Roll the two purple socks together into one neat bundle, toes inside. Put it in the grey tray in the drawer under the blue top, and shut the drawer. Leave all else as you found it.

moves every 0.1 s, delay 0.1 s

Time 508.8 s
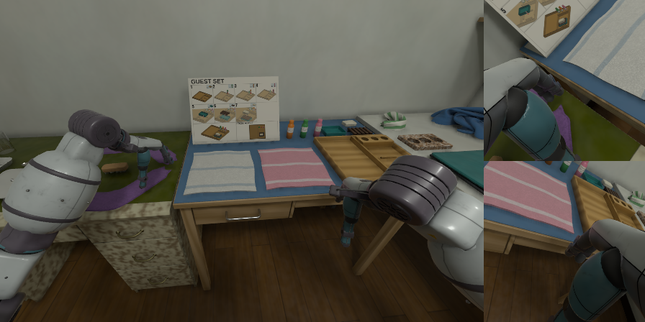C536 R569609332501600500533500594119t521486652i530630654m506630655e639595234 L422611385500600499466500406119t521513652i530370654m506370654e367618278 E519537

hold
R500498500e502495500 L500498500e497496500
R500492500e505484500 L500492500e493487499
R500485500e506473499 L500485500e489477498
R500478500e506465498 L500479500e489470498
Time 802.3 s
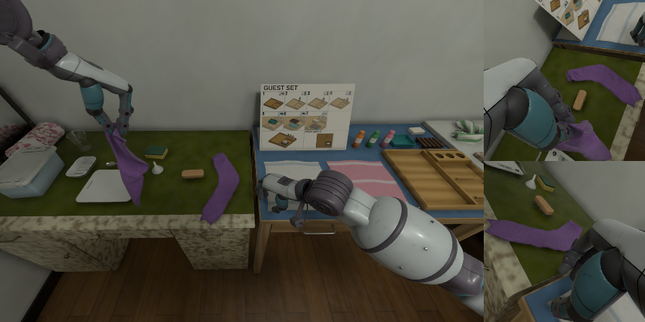C546 R524644340492599511439486578040t521528653i530588654m506588655e637614250 L422571349487598484441479422000t519453653i530438655m505437655e334533259 E500546

L515500499500501500500
L530500497
L539500497
L539500497500501500500
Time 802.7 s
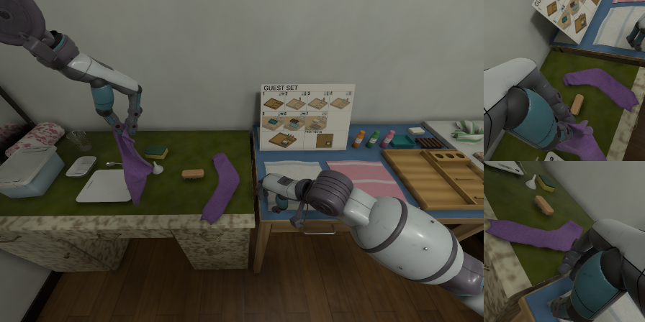C546 R524644340492599512439486578040t521528653i530588654m506588655e637614250 L430571349487598484440479423000t519453653i530438655m505437655e336532263 E500546

L539500496e513494525
R500500500 L538500496500502499500e514493525
L537500496
L537502495500502499500
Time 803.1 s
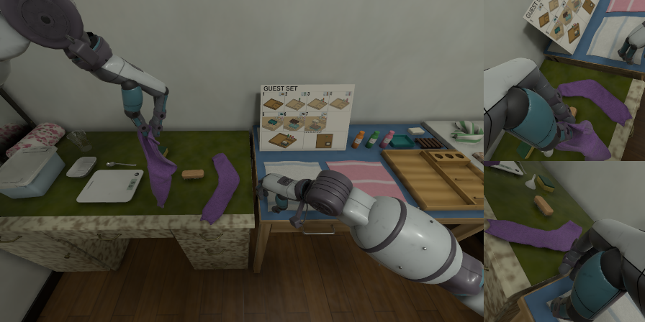C546 R524644340492599511439486578040t521528653i530588654m506588655e637614250 L445571347487598484439479424000t519453653i530438655m505437655e341531273 E500546

L534499496
L530500496
L527501496501501499500
L526501495e512495516
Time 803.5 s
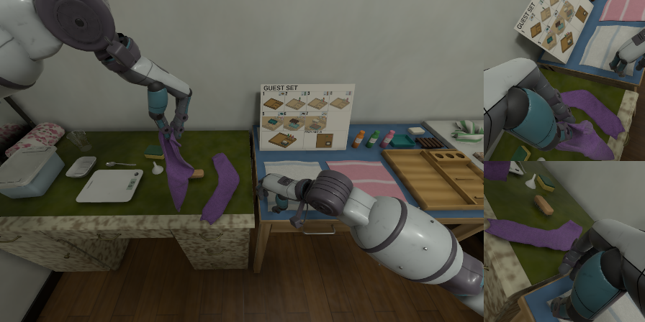C546 R524644340492599511439486578040t521528653i530588654m506588655e637614250 L459571345487598484437480425000t519453653i530438655m505437655e346530282 E500546

L526501495501501499500
L526501495501501499500
L526501496
L525501496501502499500
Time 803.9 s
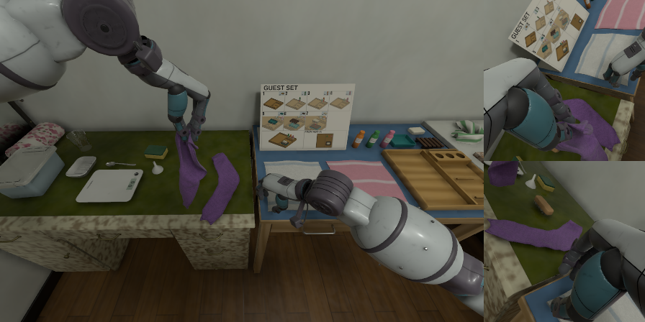C546 R524644340492599512439486578040t521528653i530588654m506588655e637614250 L469571343488598486436481425000t519453653i530438655m505437655e352528289 E500546

L525501495
L524501495e513496515
L516501497
hold
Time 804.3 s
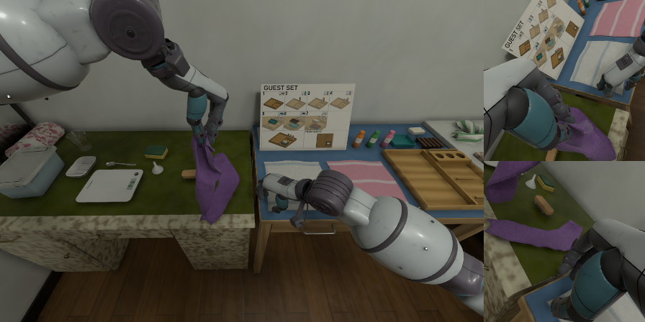C546 R524644340492599511439486578040t521528653i530588654m506588655e637614250 L479571341488598487435482426000t519453653i530438655m505437655e358528296 E500546

hold
hold
hold
hold
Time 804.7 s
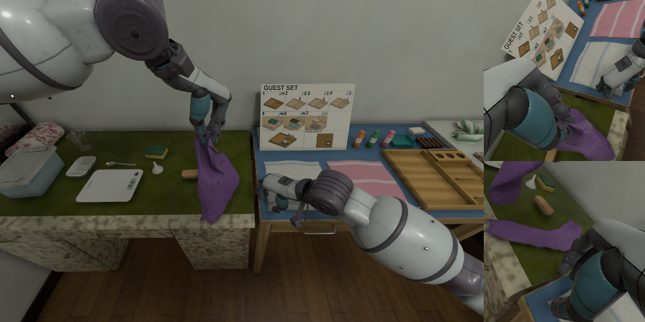C546 R524644340492599512439486578040t521528653i530588654m506588655e638614250 L480572341489598487435482426000t519453653i530438655m505437655e359527297 E500546

hold
hold
hold
hold
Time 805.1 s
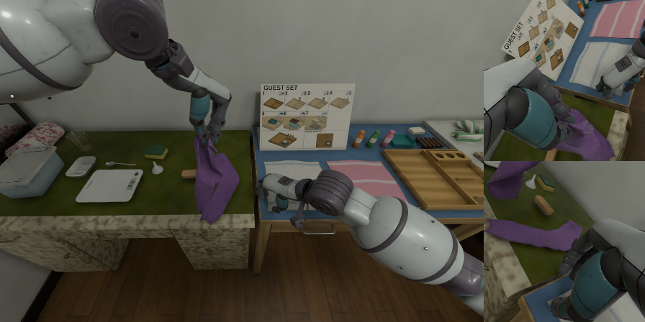C546 R524644340492599511439486578040t521528653i530588654m506588655e637614250 L480572341489598487435482426000t519453653i530438655m505437655e358527297 E500546

hold
hold
hold
hold
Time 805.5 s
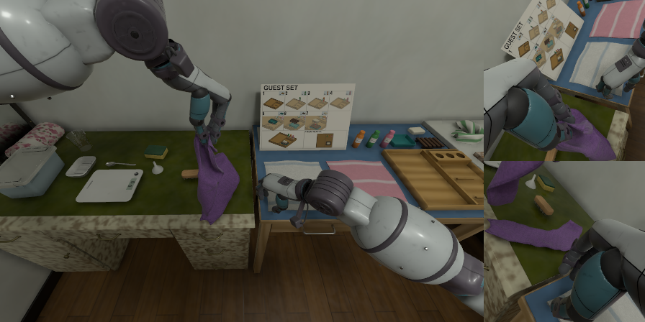C546 R524644340492599511439486578040t521528653i530588654m506588655e637614250 L480572341489598487435482426000t519453653i530438655m505437655e358527297 E500546

hold
hold
hold
hold
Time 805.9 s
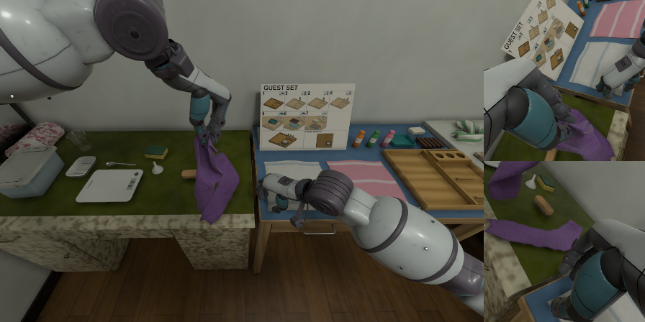C546 R524644340492599511439486578040t521528653i530588654m506588655e637614250 L480572341489598487435482426000t519453653i530438655m505437655e358527297 E500546

hold
hold
hold
hold
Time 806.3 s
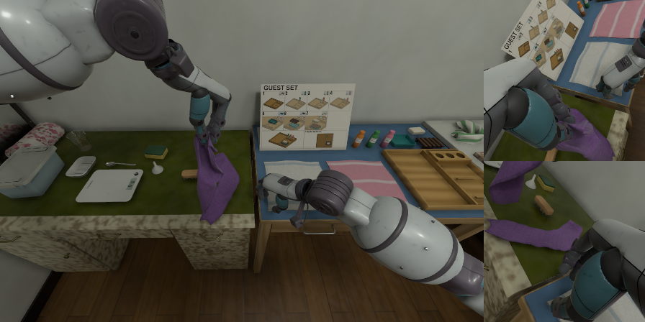C546 R524644340492599511439486578040t521528653i530588654m506588655e637614250 L480572341489598487435482426000t519453653i530438655m505437655e358527297 E500546

hold
hold
hold
hold
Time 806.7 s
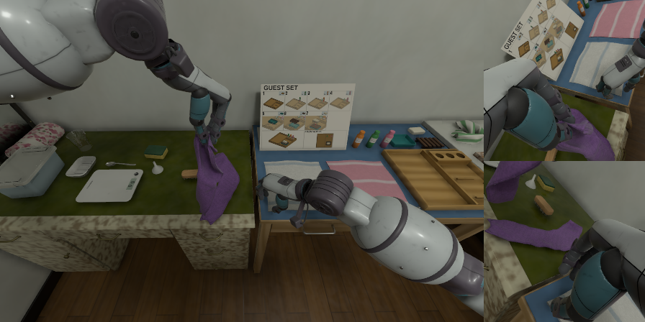C546 R524644340492599511439486578040t521528653i530588654m506588655e637614250 L480572341489598487435482426000t519453653i530438655m505437655e358527297 E500546

hold
hold
hold
hold
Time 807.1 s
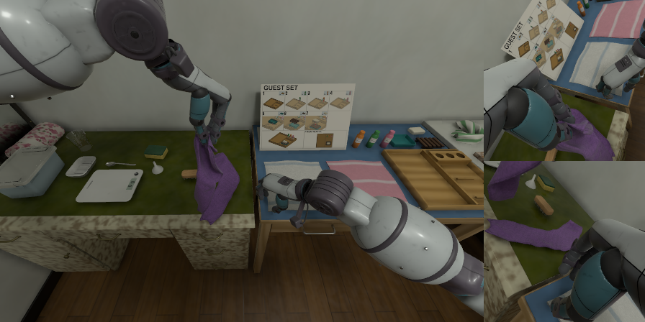C546 R524644340492599511439486578040t521528653i530588654m506588655e637614250 L480572341489598487435482426000t519453653i530438655m505437655e358527297 E500546

hold
hold
hold
hold
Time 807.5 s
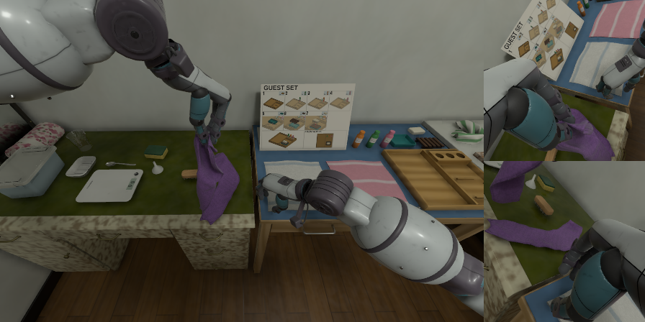C546 R524644340492599511439486578040t521528653i530588654m506588655e637614250 L480572341489598487435482426000t519453653i530438655m505437655e358527297 E500546

hold
hold
hold
hold
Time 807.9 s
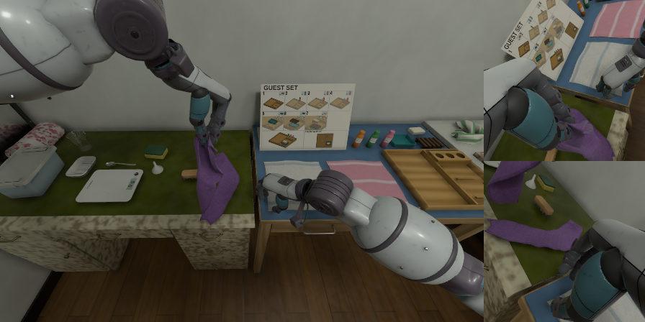C546 R524644340492599511439486578040t521528653i530588654m506588655e637614250 L480572341489598487435482426000t519453653i530438655m505437655e358527297 E500546

hold
hold
hold
hold
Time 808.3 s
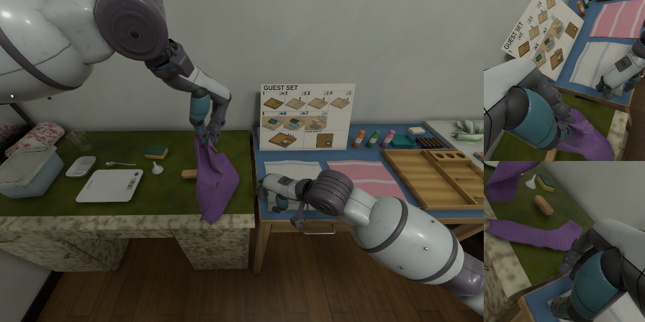C546 R524644340492599511439486578040t521528653i530588654m506588655e637614250 L480572341489598487435482426000t519453653i530438655m505437655e358527297 E500546

hold
hold
hold
hold
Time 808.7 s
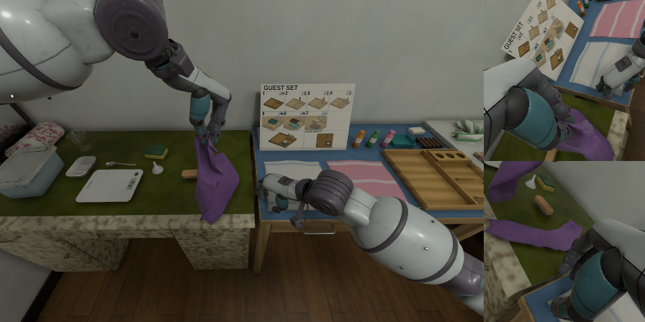C546 R524644340492599511439486578040t521528653i530588654m506588655e637614250 L480572341489598487435482426000t519453653i530438655m505437655e358527297 E500546

hold
hold
hold
hold
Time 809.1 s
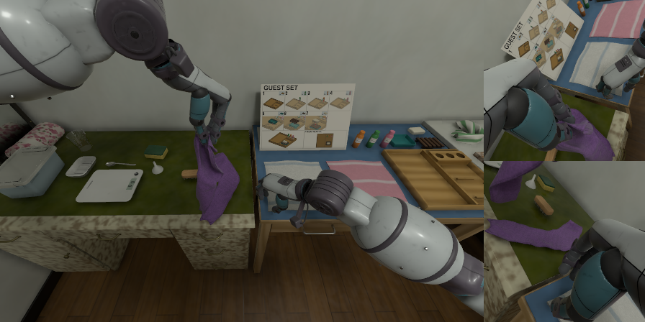C546 R524644340492599511439486578040t521528653i530588654m506588655e637614250 L480572341489598487435482426000t519453653i530438655m505437655e358527297 E500546

hold
hold
hold
hold
L500502500500496500500
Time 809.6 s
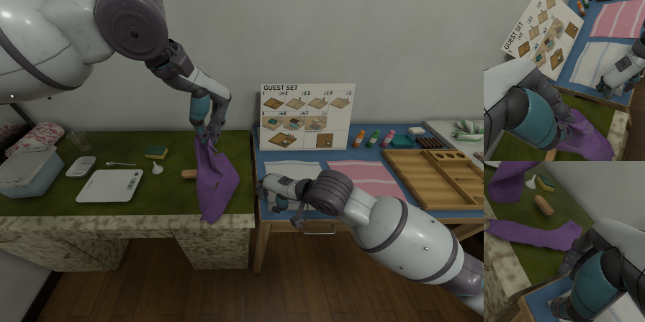C546 R524644340492599511439486578040t521528653i530588654m506588655e637614250 L480572341489598487435482426000t519453653i530438655m505437655e358527297 E500546

L499505501501491500500
L499506501501489500500
L499506502501489500500
L500506502501489500500
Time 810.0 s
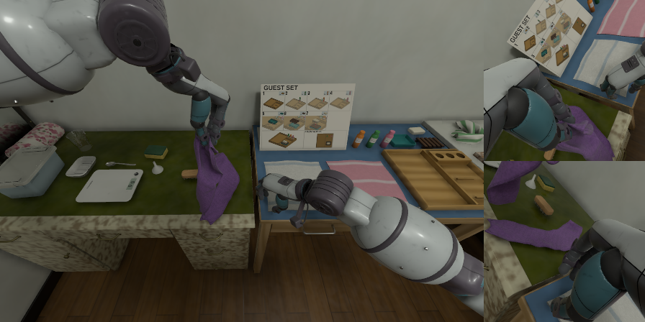C546 R524644340492599511439486578040t521528653i530588654m506588655e637614250 L480573341490599486442483420000t519453653i530438655m505437655e358527297 E500546

L500507501501488500500
L500506501500488499500
L499506501500489500500
L499506502501489500500e504497503
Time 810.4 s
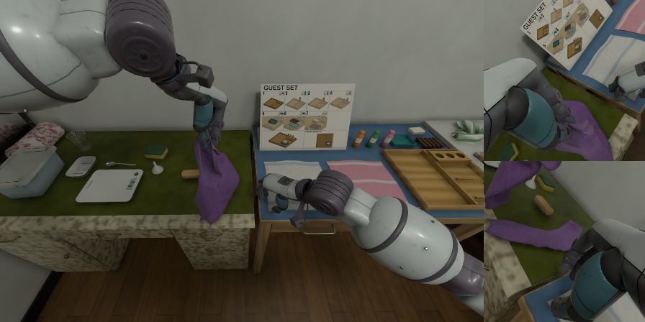C546 R524644340492599511439486578040t521528653i530588654m506588655e637614250 L480576342493599485456484412000t519453653i530438655m505437655e359528298 E500546

L499507502501489500500
L499506501501489500500
L499507501501489500500
L500506501501488500500
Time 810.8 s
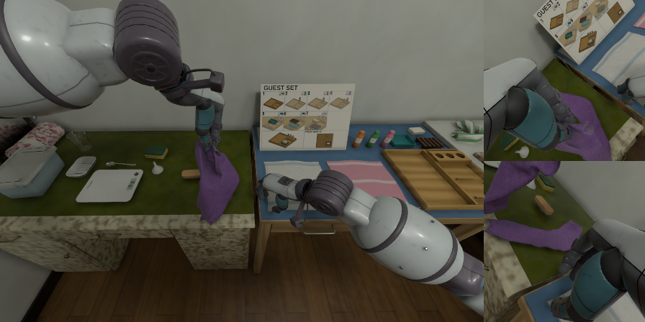C546 R524644340492599511439486578040t521528653i530588654m506588655e637614250 L479579343495599485470484406000t519453653i530438655m505437655e360528299 E500546

L499506501501488500500
L500506501501489500500
L500506502500489500500
L500506502500489500500e507497506
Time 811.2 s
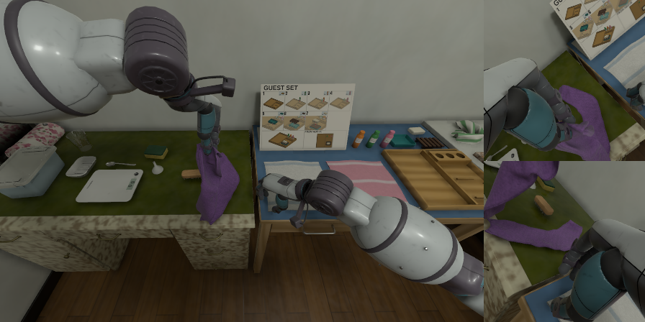C546 R524644340492599511439486578040t521528653i530588654m506588655e637614250 L479581343498599486486486402000t519453653i530438655m505437655e362529301 E500546

L499506502501489500500
L499504500501493500500
hold
hold
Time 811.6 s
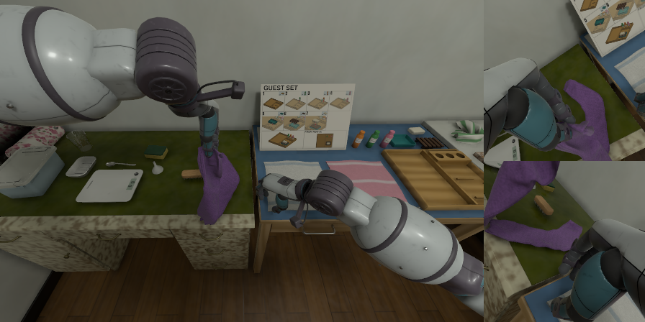C546 R524644340492599511439486578040t521528653i530588654m506588655e637614250 L479583344501599486500486401000t519453653i530438655m505437655e364529302 E500546

hold
hold
hold
hold
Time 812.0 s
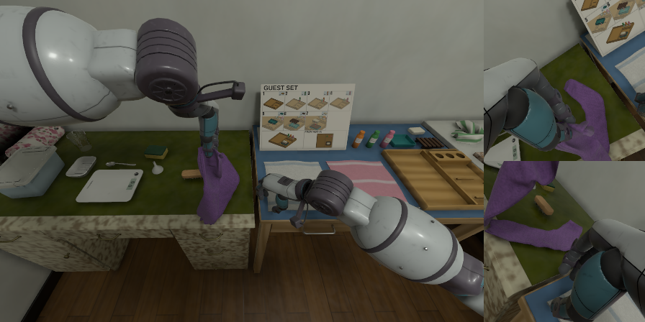C546 R524644340492599511439486578040t521528653i530588654m506588655e637614250 L479583344501599486500486401000t518453653i530438655m505437655e364529302 E500546

hold
hold
hold
hold
hold
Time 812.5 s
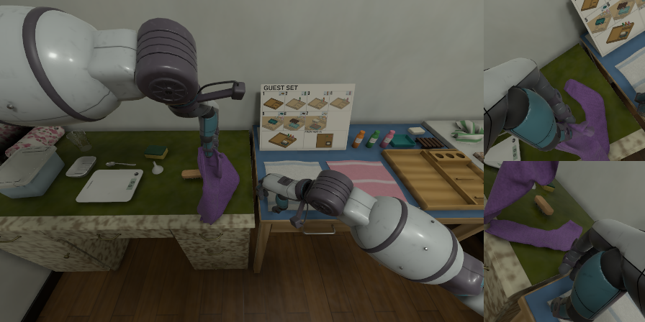C546 R524644340492599511439486578040t521528653i530588654m506588655e637614250 L479583344501599486500486401000t518453653i530438655m505437655e364529302 E500546

hold
hold
hold
hold
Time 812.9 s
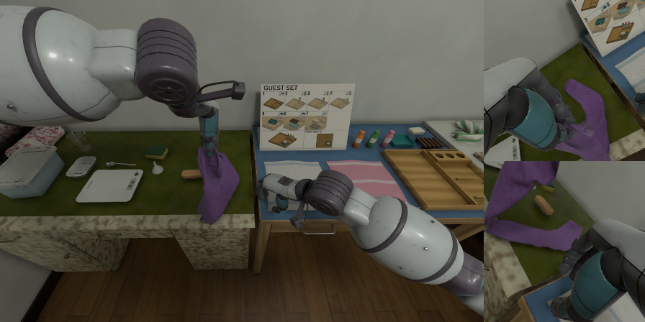C546 R524644340492599511439486578040t521528653i530588654m506588655e637614250 L479583344501599486500486401000t518453653i530438655m505437655e364529302 E500546

hold
hold
hold
hold
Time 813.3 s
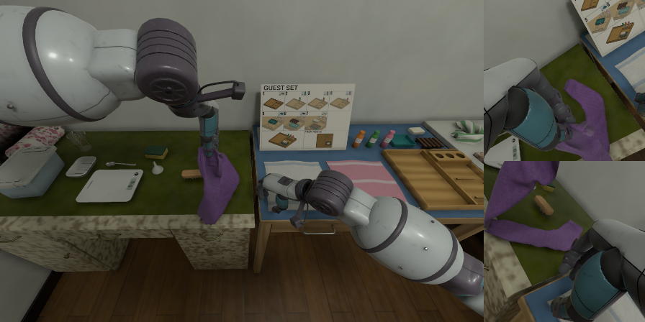C546 R524644340492599511439486578040t521528653i530588654m506588655e637614250 L479583344501599486500486401000t518453653i530438655m505437655e364529302 E500546

hold
hold
L497503502
L495506505
L493508506501499501500
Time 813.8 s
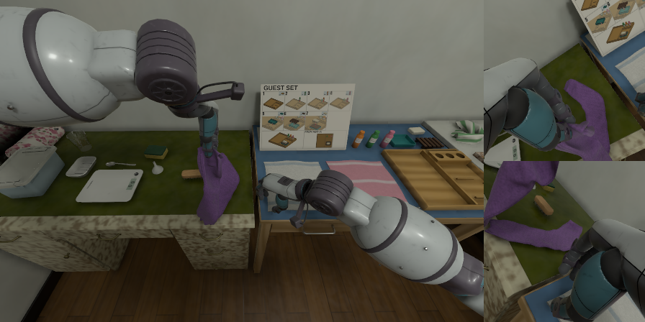C546 R524644340492599512439486578040t521528653i530588654m506588655e637614250 L478584344500599486500486401000t518453653i530438655m505437655e364529302 E500546

L493508506
L494509505
L494509506
L495509508501500500500
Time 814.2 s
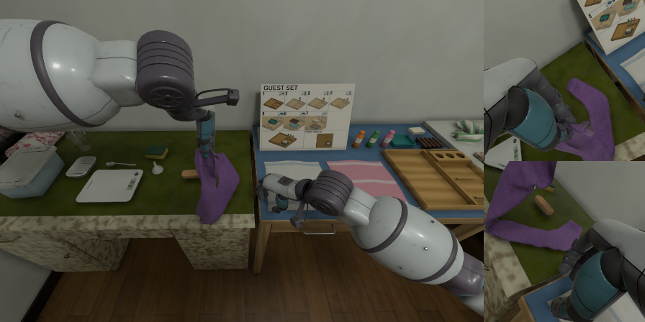C546 R524644340492599511439486578040t521528653i530588654m506588655e637614250 L476588347500599487501487401000t518453653i530438655m505437655e362531301 E500546

L496509509
L497509511501500500500
L498510512502500500500
L498510513
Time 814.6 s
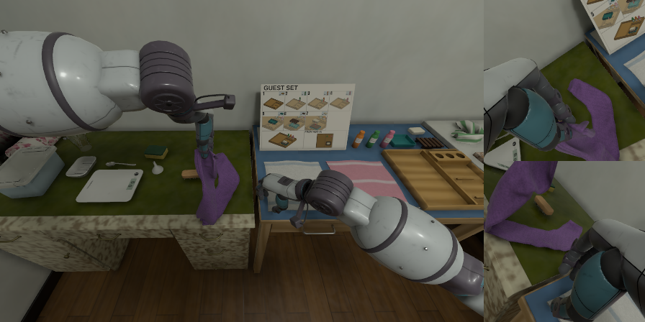C546 R524644340492599511439486578040t521528653i530588654m506588655e637614250 L474591351500599488501488401000t518453653i530438655m505437655e362533301 E500546

L499510513502500500500
L499509513e502502502
L499510513
L499510514502500500500
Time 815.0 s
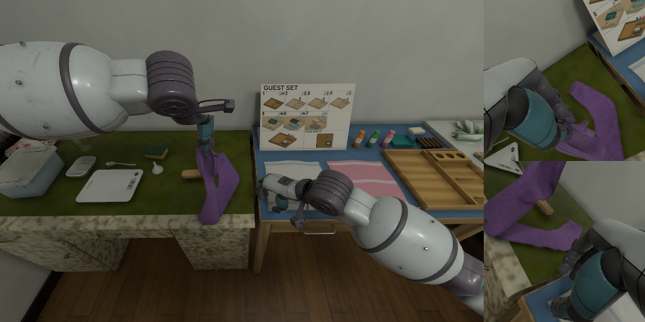C546 R524643340492599511439486578040t521528653i530588654m506588655e637614250 L474595356500600490501490400000t518453653i530438655m505437655e362535301 E500546

L499511514502499500500
L499513515502499500500
L499513515502499500500
L500513516502499500500
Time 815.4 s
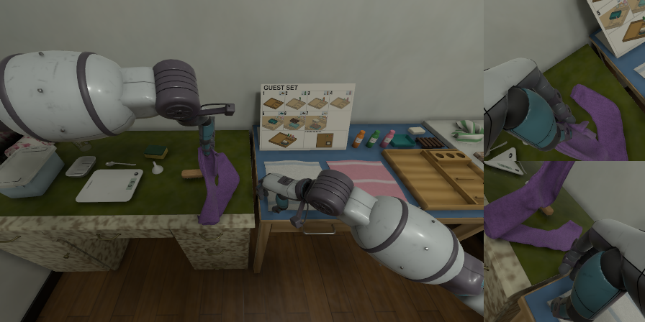C546 R524643340492599512439486578040t521528653i530588654m506588655e637614250 L474600362500600492501492400000t518453653i530438655m505437655e363537302 E500546

L500513516502499500500
L500514515502499500500e505505504
L499514516502499500500e503503503
L500514516502499500500
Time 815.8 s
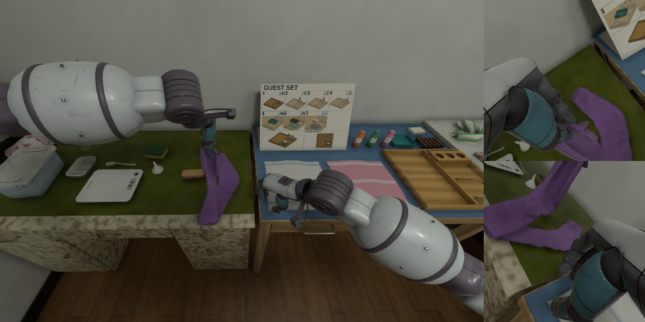C546 R524644340492599512439486578040t521528653i530588654m506588655e637614250 L474605369499600494503494400000t518453653i530438655m505437655e365540304 E500546

L500513515502499500500
L500508509
hold
hold
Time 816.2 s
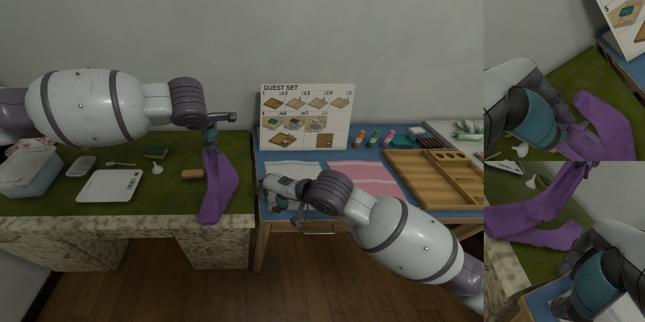C546 R524644340492599511439486578040t521528653i530588654m506588655e637614250 L474610374499600496504496400000t518453653i530438655m505437655e367542305 E500546

hold
L500500500
hold
hold
L500499506501499500500
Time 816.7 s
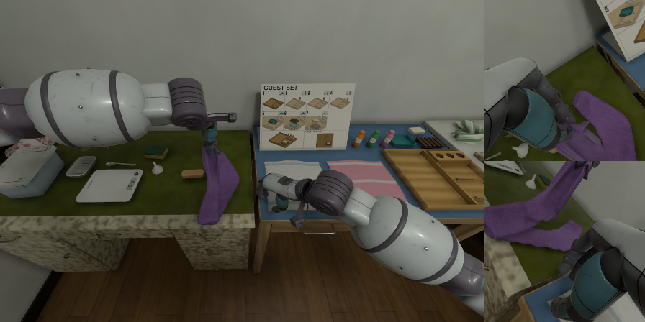C546 R524644340492599511439486578040t521528653i530588654m506588655e637614250 L474610374500600496504496400000t518453653i530438655m505437655e367542305 E500546

L500498513501498499500
L500498517501498499500
L500498517501498500500
L500499517502498500500
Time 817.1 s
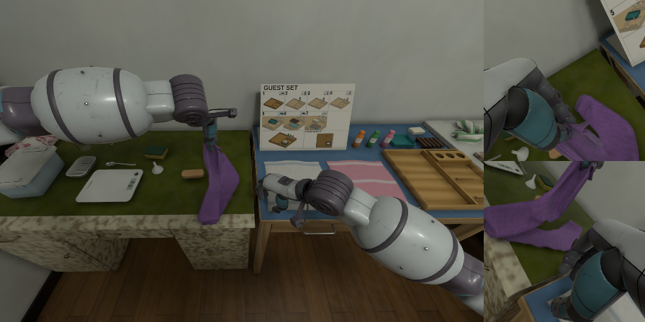C546 R524644340492599511439486578040t521528653i530588654m506588655e637614250 L474609379500600497506497400000t518453653i530438655m505437655e368543306 E500546

L499502517502497500500e506499505
L499506517501497500500
L500508517501497500500
L500511516501497500500
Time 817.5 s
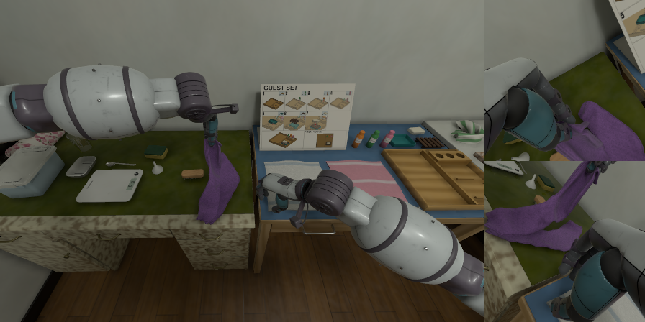C546 R524644340492599512439486578040t521528653i530588654m506588655e637614250 L473610386500600499510499400000t518453653i530438655m505437655e370543309 E500546

L499512515501497500500
L499512515501497500500
L500511513501497500500
L500507509
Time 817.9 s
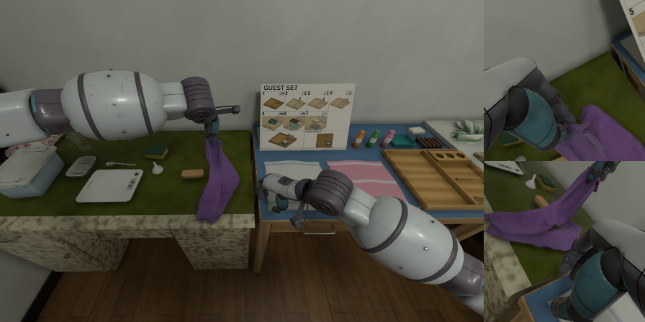C546 R524644340492599512439486578040t521528653i530588654m506588655e637614250 L473615392501600499514499401000t518453653i530438655m505437655e374546311 E500546

hold
L500500500501500500500
hold
L500500500
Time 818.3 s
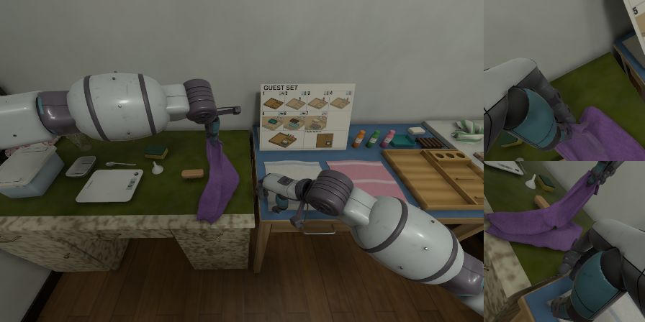C546 R524644340492599512439486578040t521528653i530588654m506588655e637614250 L473616393500600500515500401000t518453653i530438655m505437655e375547311 E500546

hold
hold
hold
L507503501500501500500e507498505
L515506502
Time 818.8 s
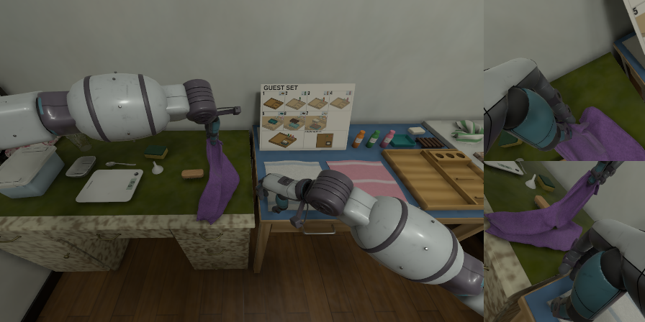C546 R524644340492599511439486578040t521528653i530588654m506588655e637614250 L473616394500600500515500401000t518453653i530438655m505437655e375547311 E500546

L519508503500502501500
L518509504500502501500
L516511505
L514513506
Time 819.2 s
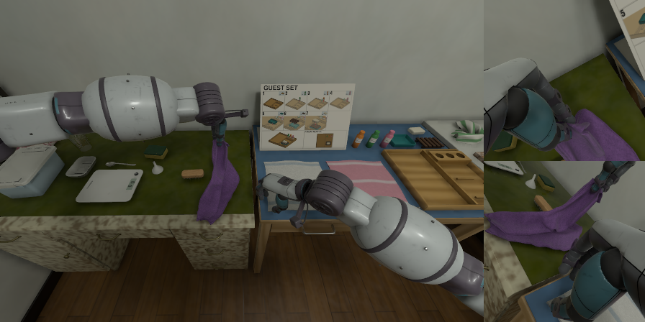C546 R524644340492599511439486578040t521528653i530588654m506588655e637614250 L480619395500600500513500401000t518453653i530438655m505437655e380548315 E500546

L510514507501500500500
L508515508502499500500e511506506
L506517509
L506517509502499500500
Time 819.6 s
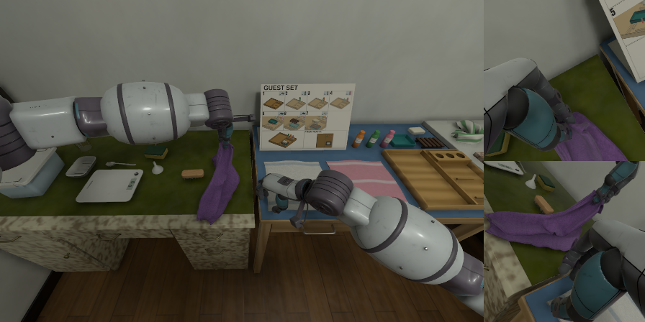C546 R524644340492599511439486578040t521528653i530588654m506588655e637614250 L484625397499600501513501401000t518453653i530438655m505437655e385551318 E500546

L504518509502498500500
L503518509502497500500
L501518509502496500500
L500518508502496500500e509508503
